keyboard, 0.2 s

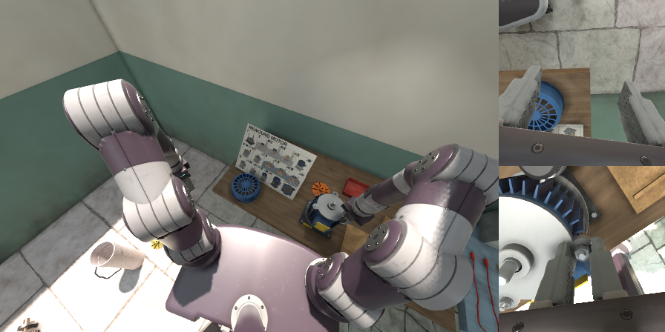R 411 715 222, 0 100 0, 52 0 -85, 21. L -274 616 346, 0 100 0, -72 0 69, 80. Base. Camera 914, 0 82 57, 100 0 0

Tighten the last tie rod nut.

-
